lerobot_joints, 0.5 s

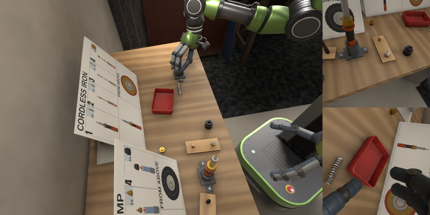R joints 50 8 92 11 -103 -62, 474 -499 138, 70 27 -66, 66 9 74, 36, tips 0 -27 146, 12 26 147, -12 26 147. L joints -17 -9 104 63 -81 35, 458 -58 167, 55 -61 -57, -75 -66 0, 126, tips 0 75 145, 12 -74 147, -12 -74 147. Torso joints 716. Camera 786 -54 682, -23 -50 -84, -84 53 -9
{"right_j1.pos": 49.6, "right_j2.pos": 8.5, "right_j3.pos": 92.2, "right_j4.pos": 10.9, "right_j5.pos": -103.0, "right_j6.pos": -62.0, "right_grip.pos": 28, "right_thumb_x.pos": 0.0, "right_thumb_y.pos": -26.9, "right_thumb_z.pos": 145.7, "right_index_x.pos": 11.5, "right_index_y.pos": 25.7, "right_index_z.pos": 146.8, "right_middle_x.pos": -11.5, "right_middle_y.pos": 25.8, "right_middle_z.pos": 146.8, "left_j1.pos": -17.0, "left_j2.pos": -9.1, "left_j3.pos": 104.4, "left_j4.pos": 62.5, "left_j5.pos": -80.7, "left_j6.pos": 34.6, "left_grip.pos": 100, "left_thumb_x.pos": 0.0, "left_thumb_y.pos": 75.2, "left_thumb_z.pos": 145.4, "left_index_x.pos": 11.5, "left_index_y.pos": -74.1, "left_index_z.pos": 146.5, "left_middle_x.pos": -11.5, "left_middle_y.pos": -74.1, "left_middle_z.pos": 146.5, "t1.pos": 715.8}

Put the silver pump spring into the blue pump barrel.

{"right_j1.pos": 46.7, "right_j2.pos": 9.9, "right_j3.pos": 90.4, "right_j4.pos": 4.2, "right_j5.pos": -100.3, "right_j6.pos": -73.9, "right_grip.pos": 29, "right_thumb_x.pos": 0.0, "right_thumb_y.pos": -27.1, "right_thumb_z.pos": 145.8, "right_index_x.pos": 11.5, "right_index_y.pos": 26.0, "right_index_z.pos": 146.4, "right_middle_x.pos": -11.5, "right_middle_y.pos": 26.5, "right_middle_z.pos": 147.0, "left_j1.pos": -17.0, "left_j2.pos": -9.1, "left_j3.pos": 104.5, "left_j4.pos": 62.6, "left_j5.pos": -80.7, "left_j6.pos": 34.6, "left_grip.pos": 100, "left_thumb_x.pos": 0.0, "left_thumb_y.pos": 75.2, "left_thumb_z.pos": 145.4, "left_index_x.pos": 11.5, "left_index_y.pos": -74.1, "left_index_z.pos": 146.5, "left_middle_x.pos": -11.5, "left_middle_y.pos": -74.1, "left_middle_z.pos": 146.5, "t1.pos": 715.8}
